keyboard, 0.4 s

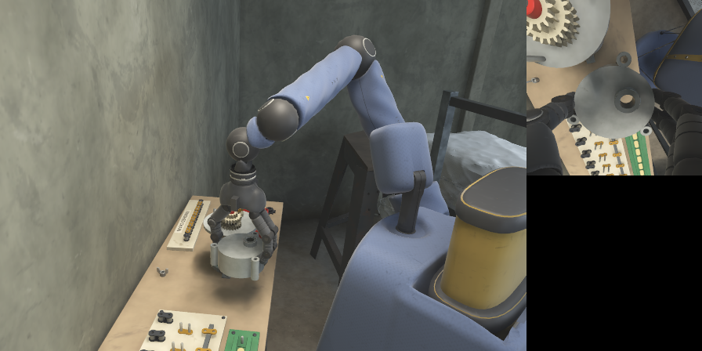R -32 549 875, 0 100 0, 93 0 -37, 108, tips 0 -67 177, 15 63 179, -15 64 178. Base. Camera 695, 1 38 93, 100 -4 0

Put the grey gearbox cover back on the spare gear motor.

> a9 r88 w34 q21 x15
